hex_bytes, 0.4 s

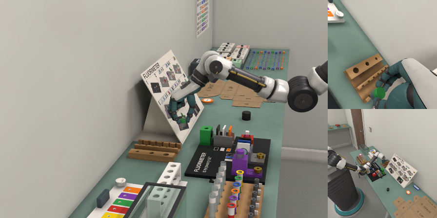R 50 558 1449, -1 100 0, -99 -1 -13, 16, tips 14 30 124, 23 62 125, 6 62 126, -10 43 56, -22 42 51. Base. Camera 670, -1 34 94, 100 3 0

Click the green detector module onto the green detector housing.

8077F47F97FB7FB7FFFA88008008008008008008008008008008008008008008006309D862D
